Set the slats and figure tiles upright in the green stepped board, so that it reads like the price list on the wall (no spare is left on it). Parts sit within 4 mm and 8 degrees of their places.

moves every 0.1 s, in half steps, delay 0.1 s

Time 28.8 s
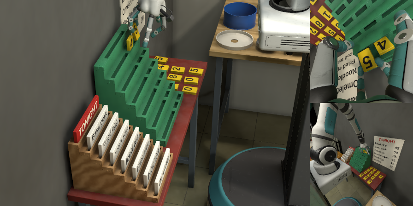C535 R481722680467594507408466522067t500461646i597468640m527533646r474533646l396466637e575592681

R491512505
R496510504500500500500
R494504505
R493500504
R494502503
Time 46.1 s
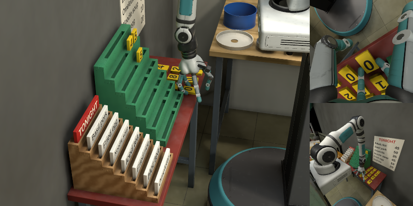C535 R533792689520598495405521524074t500456646i608465633m527536646r473536646l391464632e536630691

R507484499
R508486500
R508490500
R506492500
hold
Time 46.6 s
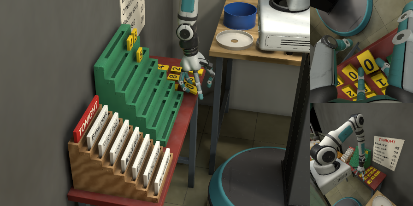C535 R535789689520598495405521524074t500456646i608465633m527536646r473537646l391464632e537627691

hold
hold
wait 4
Rt500503500i501500499m498498500r503498500l502501502
Rt500504499i499500501m497497499r503497499l505502504
R501494501i498501502l506502505
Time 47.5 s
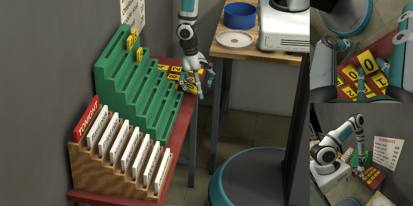C535 R535789689520598495405521524072t500457646i608465634m527536646r473536646l391465633e538627691

R503488500t500503499i498501501m496497499r503497499l505502504
R500476500501500507500t500502500i498501501l505502504
R494464497503498516500i499500501m497498500
R486456494505498523500i495502503
R478452493506498527500i494502504
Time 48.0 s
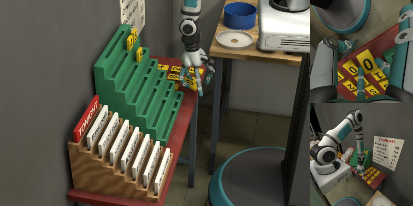C535 R533783688513599497404513523067t500461645i605466636m526533646r473534646l399468639e541622689

R472450493504498529500i497501502l501500500
R468450491504498529500i497501502r503499500
R462448491504498531500l501500500
R461446490505498533500i497501502l502500501
R461444490503498533500
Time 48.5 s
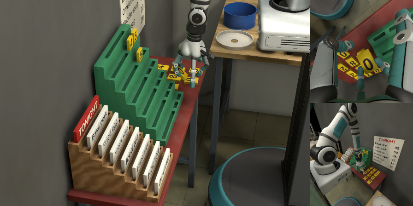C535 R523770686485599501403485521067t500461646i599468640m526533646r473533646l401468639e551609685

R460442488503498533500
R455436486503498533500
R453432486505500533500
R448428485506502530500
R446426482506502527500
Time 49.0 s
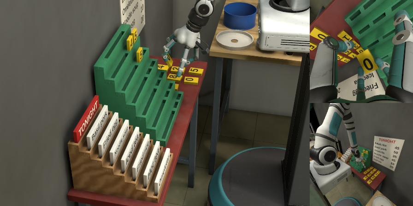C535 R510753682456590505412456519066t500461646i598468641m526533646r473533646l402468640e563599681

R440428481507502523500
R437436484506504519500
R441456489505504514500
R451476493505502509500
R466492498504502504500
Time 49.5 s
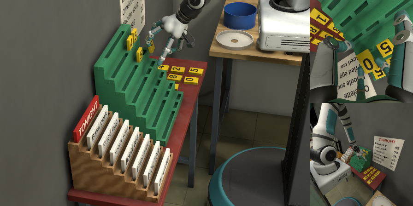C535 R492737678442580512422440518066t500461646i598468641m526533646r473533646l402468640e571594677

R482500501
R493502501501502501500
hold
hold
hold
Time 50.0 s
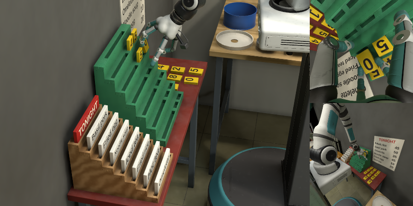C535 R489737678441580514423439519066t500461646i598468641m526533646r473533646l402468640e570595676

R497504506
R490508509499500501500
R490510507
R494510503
R494506503
R491500505
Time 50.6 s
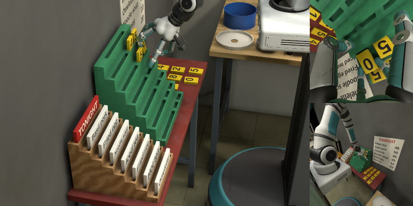C535 R487740678441579513423439519066t500461646i598468641m526533646r473533646l402468640e566597676

R494500505
R501504501
R513506499
R520508498
R520510498
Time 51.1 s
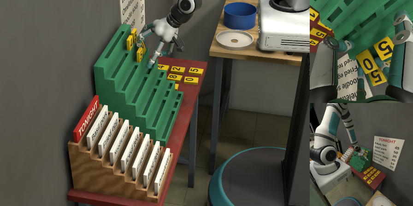C535 R486741679441579513423439519066t500461646i598468641m526533646r473533646l402468640e565598676

R514512498
R507510499
R504508502
hold
R504500502
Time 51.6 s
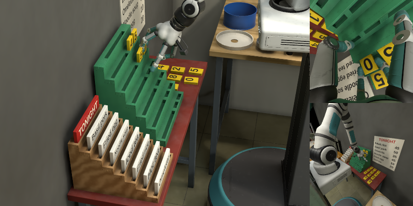C535 R489744678441579513423439519066t500461646i598468641m526533646r473533646l402468640e563599675

hold
hold
R501498501
hold
hold
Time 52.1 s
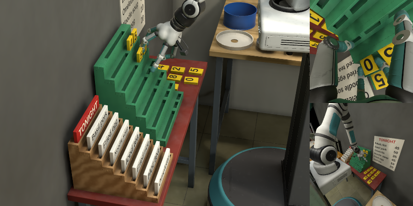C535 R489744678441579513423439519066t500461646i598468641m526533646r473533646l402468640e563599675

hold
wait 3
R511498501
R523498498t500496501i503499498m499502500r501502500l497499498
R531498496t500487501i510497493m504509500r496509500l491497493
R534496496t500482501i512496491m508513500r492513500l486496490
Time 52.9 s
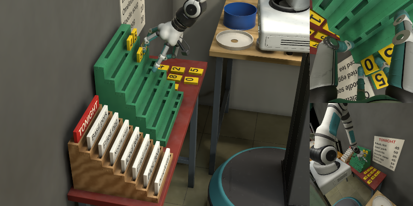C535 R491744678441579513423439519067t500461646i598468641m526533646r474533646l402468640e564599675

R534494499499500499500t500484500i512496490m509512500r492512500l488496490
R532496503496498496500
R533506524494496487500
R532520550493494477500l496499496
R527526565493496471500l496499496
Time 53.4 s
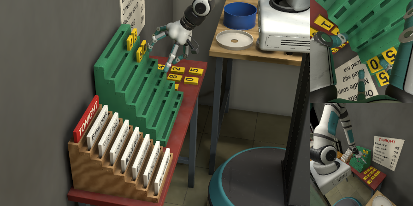C535 R501745680446584510419445519101t500441646i612464629m534547646r466547646l391464633e567596679

R522528566494498470500
R518528562496498469500l496499496
R513528559494498470500
R506534560492500470500l496499496
R504544561489498467500
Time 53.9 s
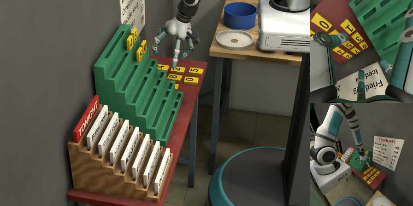C535 R506752694469595504407468519101t500441646i613464629m535547646r466547646l390464632e564598688

R503552562489496467500
R498556561490496468500
R496560558493496469500
R495562554495496467500
R488564543497496467500
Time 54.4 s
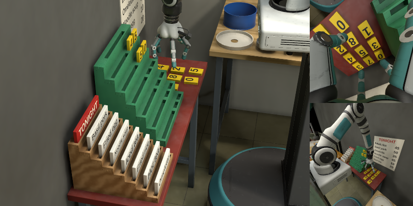C535 R506767710499600494402500518101t500441646i613464629m535547646r466547646l389464631e550613701

R482562530502498469500
R479554516503500473500
R481542506502502479500
R486528499504502486500
R493516498503500492500
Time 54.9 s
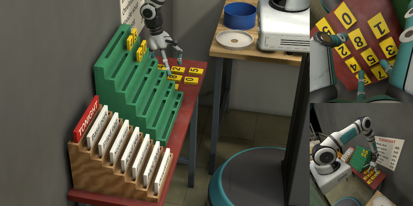C535 R502783717527596494405528517101t500441646i613464629m535547646r466547646l389464631e536636706

R499506499
R500502500
hold
hold
R497508500t500502500m499499500r501498500l498499498
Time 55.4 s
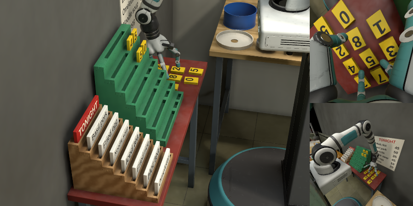C535 R501785717529595495406530517101t500441646i613464629m535547646r466547646l389464631e535638705

R493518501t500505500m497496500r503496500
R493524501499500501500t500509500m494493500r505493500
R494524503t500511500m493491500r506491500
R496520501t500511500m493490500r507490500
R497514500t500501500m500499500r500499500
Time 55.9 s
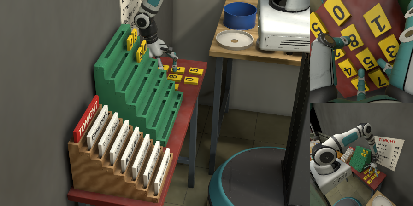C535 R499790717529596494406530517082t500451646i613464629m529540646r471540646l389464631e533643706

R500508500t500501500i499500501m499499500r501499500l499500499
R501504501i498501502
Rt500503500m498499500r502499500
Rt500502500i498501502
R503500500m499499500l499499498
hold
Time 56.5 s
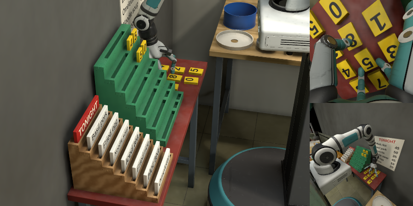C535 R498792717529596494406529517076t500455646i610464631m527537646r473537646l391465633e532645706

R503496500i499500501l498499498
R504492499
R504486499
R507484499
R508484500
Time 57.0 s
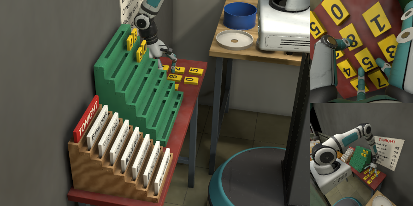C535 R499790717529596494406529517075t500455646i610464632m527537646r473537646l392464633e533643706

R508484500
R506486500
R506492500
hold
R503498500
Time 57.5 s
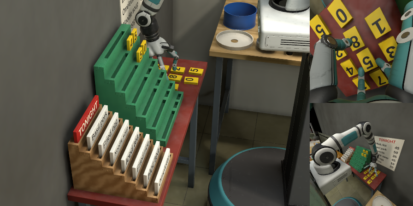C535 R500787717529596494406529517075t500455646i609464632m527537646r473537646l391464633e534641706

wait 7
Rt500503499i498501502m498498499r502497499l499500499
R503492500t500504499i495501504m497497499l501501501
R506480500500500503500i494502504r503497499l502501502
R516460497498498513500t500503500i495501504m497497500r503497500l502501501
R527442491493498522500i495502504l501500501
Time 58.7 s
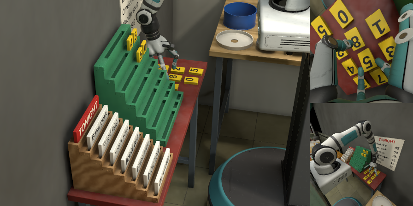C535 R501785717527596494405528517070t500458646i604466636m527535646r473535646l394466635e535639706

R531428477491500532500i495502504l501500501
R529422460491502535500i497501502l504501503
R521418443494506535500l501500501
R510416431500508535500
R506416427507508534500i499500500
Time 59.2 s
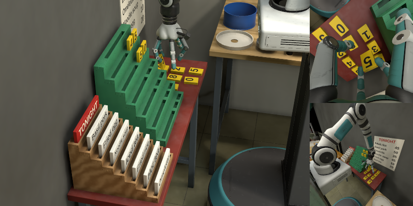C535 R506765706497599489402499518068t500460646i600467639m527534646r474533646l398467638e550613702

R504420427513506532500i498501501
R501432429515506532500i498501501
R495444432514506533500
R488458436513504532500i499500501
R479470438511502533500
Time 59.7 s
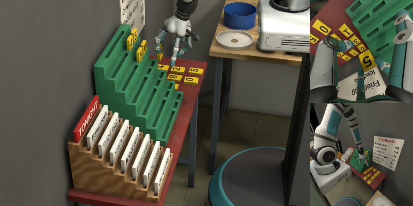C535 R505747687466594502408466521067t500460646i598468640m526533646r474533646l396466637e568596686

R474488445510504529500t500503500m497497500r503498500
R472500458509504525500
R479506473508504517500t500499500i515495488m500500501r500500501l491497492
R488506487505502512500t500497501i512496491l495498495
R497504497i511497491
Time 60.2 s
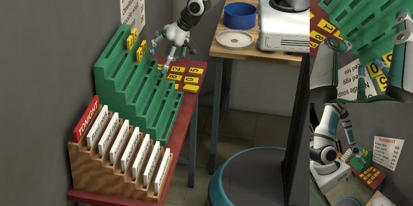C535 R498745676447584512419446520062t500461646i604466636m523532647r477532646l393465634e567597675

Ri506498495l496499496
Rl493498493
hold
R504500502500502500500t500499500m501501500r499501500
R514508501t500496500m503504500r497504500l496499496
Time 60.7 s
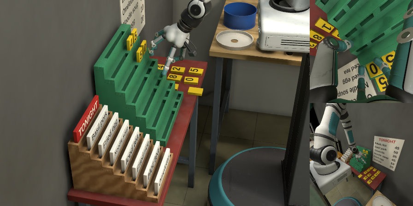C535 R498746676446583513419444520065t500459647i613463629m524532647r476532647l391464632e565598674

R527522500501500499500t500492500m505507500r495507500
R547544501503500497500t500490500m506509500r494509500
R559564503504502499500t500489500m507510500r493510500
R568576503504502499500t500489500m507509500r493509500
R569582505503502497500
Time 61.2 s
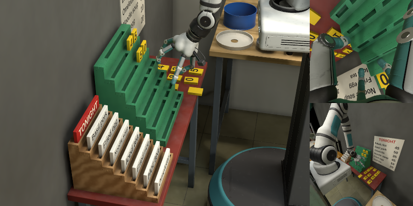C535 R508757676447583516419445520090t500447647i613463629m531543647r469543647l391464632e559603671

R569582508503502497500
R570580509
R573576509501502499500
R576574512
R575570521
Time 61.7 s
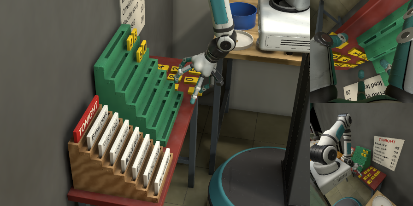C535 R529781678449584519418446520101t500441647i613463629m535547647r465547647l391464632e539630660

R576562528499498501500
R572544532497496503500
R564530531494496503500
R546518523494496503500
R529510514496498501500
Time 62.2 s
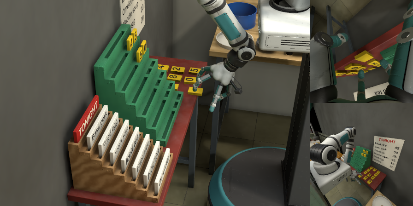C535 R545793685448584515419445520101t500441647i613463629m535547647r465547647l391464632e530650663

R514502506
hold
hold
R501500501
R501502501497500500500t500502500m499499500r501499500
R498508504t500505500m497496500r503496500
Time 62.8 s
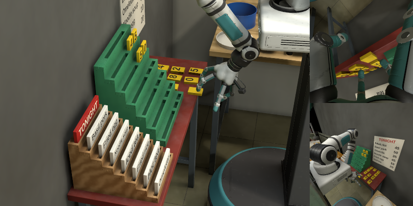C535 R547793685447584514419445520101t500441647i613463629m535547647r465547647l391464632e528654668

R494518505499498501500t500509500m495494500r505493500
R494524505t500511500m493492500r507491500
R494524503t500511500m493491500r507491500
R499520501t500504500m498497500r502498500l497499497
R500514500t500502499i499501501m499498499r501498499
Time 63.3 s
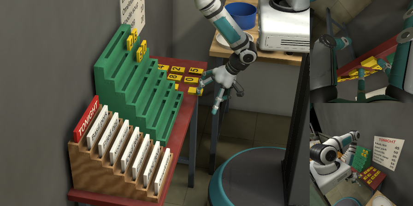C535 R546799686447584512419445520077t500454647i613463629m528538647r473537647l391464632e526660672

R501508501t500501499i498501502m499499499r501499499l498499498
R501504501t500502500r502498500
Ri498500502m499499500r502498500
R501500501m499499500l498500498
Ri499500500
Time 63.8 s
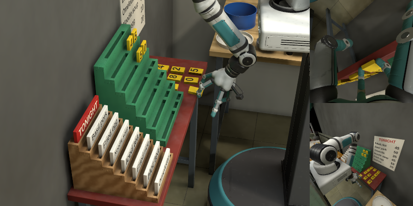C535 R546801686447584512419445520074t500456646i611464631m527537646r473536647l391464633e526662672

R501496501
R499488501
R496478504
R493474504
R490474504
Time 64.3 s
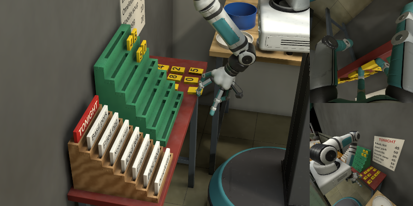C535 R545799686447584512419445520073t500456647i607465635m527537646r473536647l393466634e526659673

R486476505
R484478506
R483482508
R480484507
R477486507
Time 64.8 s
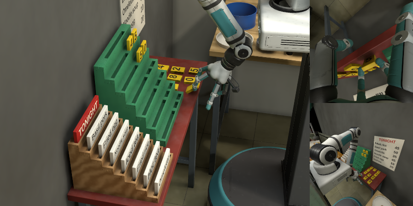C535 R541793687447584512419445520073t500456647i606465635m527537646r473536647l393466634e528650676

R476490506
R476494506
R474496507
R475498509
R478498509
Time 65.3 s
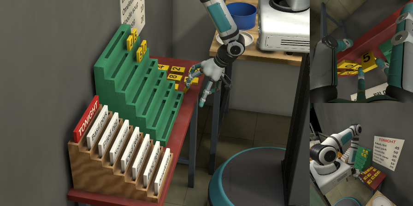C535 R533791689447584512419445520073t500456647i606465635m527537646r473536647l393466634e530643681

R487498506
hold
hold
hold
hold
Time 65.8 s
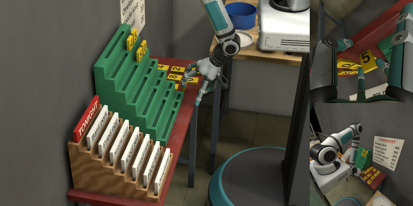C535 R530791690447584512419445520073t500456647i606465635m527537646r473536647l393466634e530642682

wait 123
Rt500503499i503499497m497497499r502498499l497499498
R503492500t500504499i502500499r503497499l499499499
R501486501499502499500t500504499i501500500m497497499l501500501
R502474509495516494500i500501500m497497500r503497500l503501502
R503466519492530488500i498501501l503501503
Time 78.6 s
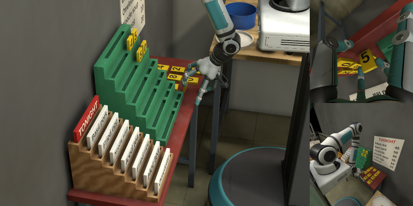C535 R531789690447584512418446520069t500460646i607465635m527535646r474534646l392465634e531641682

R503464533489542485500t500501500
R503468545490550482500r503499499l504501503
R504476555490552482500i502499498l503501502
R501482558487552482500
R498488561484552485500l502501501
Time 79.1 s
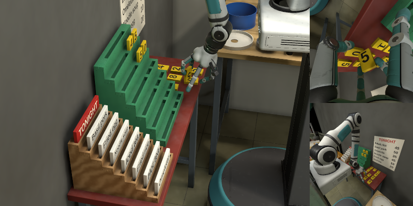C535 R532782700466591521427460555066t500461646i600468640m527533646r474532646l397467638e539624687

R494490562482552486500l503501502
R488494562478552488500l503501502
R483494561475550490500l503501502
R480494561475548493500
R479494560473548494500
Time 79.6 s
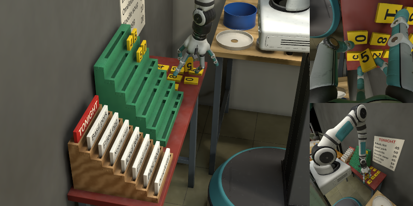C535 R530780716487598514459482589066t500461646i599468640m527533646r474532646l401468640e547617704

R479496557471546494500
R482498557471544494500l501500500
R485500554473544494500
R483502550475546496500
R485508543475544499500
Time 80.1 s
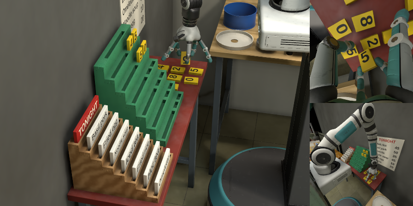C535 R524779730494599492501508600066t500461646i599468640m527533646r474532646l403468641e553619720

R486512535476542500500
R490512522479536500500
R495512513483528502500
R500512506490516501500
R501514501
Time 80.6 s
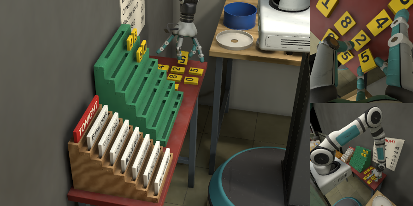C535 R520782738488596474536528589066t500461646i599468640m527533646r474532646l403468640e555627732

R501510499
R501508499
R504508504
R507510510
R508512515
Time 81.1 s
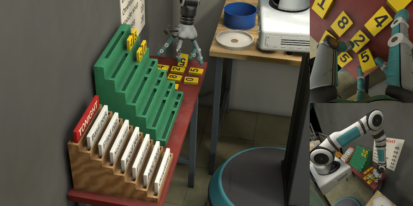C535 R521786739488596473538529588066t500461646i599468640m527533646r474532646l403468640e554630734

R508514512
R507516510
R505516509
R504514507r503500500
R504512504
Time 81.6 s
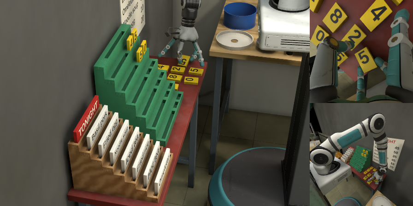C535 R522790742488596473538530588066t500461646i599468640m527533646r474532646l403468640e554634737

R504508502
R503504500
hold
hold
hold
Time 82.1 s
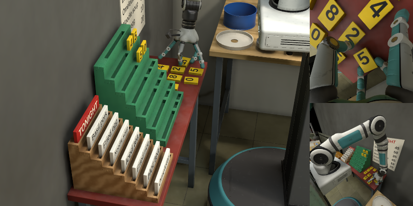C535 R522792743488596473538529588066t500461646i599468640m527533646r474532646l403468640e554636738

hold
hold
R500498497
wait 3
R500498497t500498500i506498496m498501500r502501500l498500499
R499498496t500491501m502506500r498507500l493498495
R499498496t500483501i512496490m506512500r493513500l489497492
